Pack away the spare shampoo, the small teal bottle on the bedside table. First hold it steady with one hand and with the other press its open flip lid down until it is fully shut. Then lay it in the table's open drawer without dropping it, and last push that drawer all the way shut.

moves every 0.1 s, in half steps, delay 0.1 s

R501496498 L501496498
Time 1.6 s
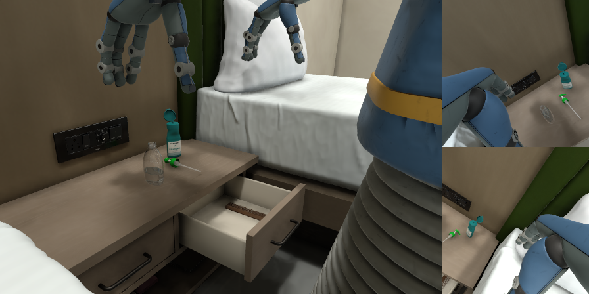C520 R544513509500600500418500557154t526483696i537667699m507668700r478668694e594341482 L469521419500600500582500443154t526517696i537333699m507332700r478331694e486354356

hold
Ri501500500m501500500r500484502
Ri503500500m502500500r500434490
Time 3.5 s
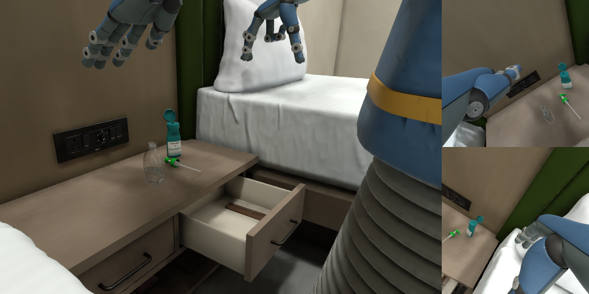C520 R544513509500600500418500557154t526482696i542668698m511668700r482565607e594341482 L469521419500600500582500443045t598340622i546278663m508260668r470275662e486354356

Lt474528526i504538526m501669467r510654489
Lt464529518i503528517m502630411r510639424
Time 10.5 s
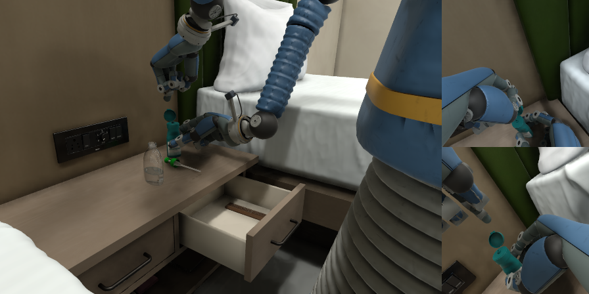C520 R467582496409542496496500600028t527547698i542600700m511601699r482565602e575463481 L474548493507599510582500443000t556376652i550331698m509435603r482439595e486420374

L502546494
Rr500501496 L507562488e516574497
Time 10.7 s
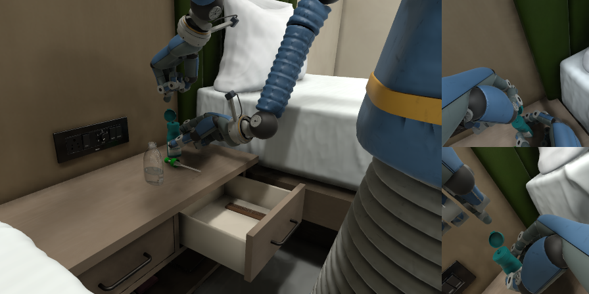C520 R467582496409542496496500600028t527547698i542600699m511601699r482565599e575463481 L474549493507599510582500443000t556376652i550331698m509435603r482439595e487420374

Rt501513497r500501496 L513562477e504574489
L520538458e483542481
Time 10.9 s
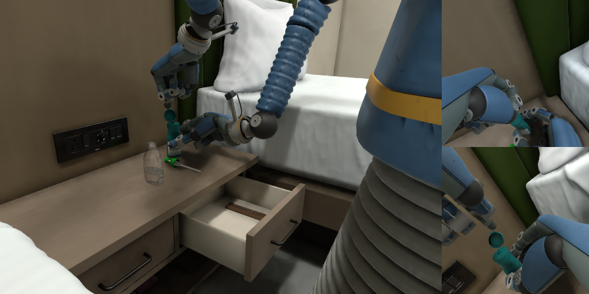C520 R467582496409542496496500600028t527547698i541600699m511601699r482565596e575463481 L474555493508599510582499443000t556376652i550331698m509435603r482439595e488425374

Rr500501496 L528516442e468508476
L534498431i500495497
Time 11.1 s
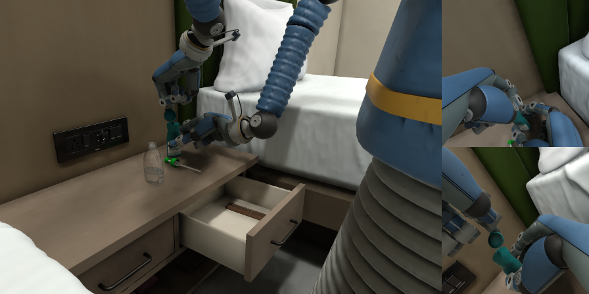C520 R467582496409542496496500600028t526546698i541599699m511601699r482566594e575463481 L475558490507599511582500443000t556376652i551329697m509435603r482439595e487428373

Ri500496499m499494498r500502497 L536494426i499495496
L536500426
